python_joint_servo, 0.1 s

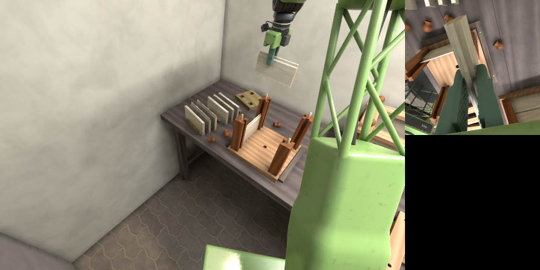R joints -4 27 91 0 62 -49, 839 52 361, 1 1 -100, 79 -61 0, 12. Torso joints 560. Base. Camera 20 208 723, 69 12 -71, 17 -99 0
arm.servo_j([-0.065, 0.465, 1.592, 0.007, 1.080, -0.853])
arm.gripper.move(0.012)
torso.move(0.560)
base.move(0.000, 0.000, 0.000)

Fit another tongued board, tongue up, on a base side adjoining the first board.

arm.servo_j([-0.020, 0.417, 1.660, 0.006, 1.068, -0.933])
arm.gripper.move(0.000)
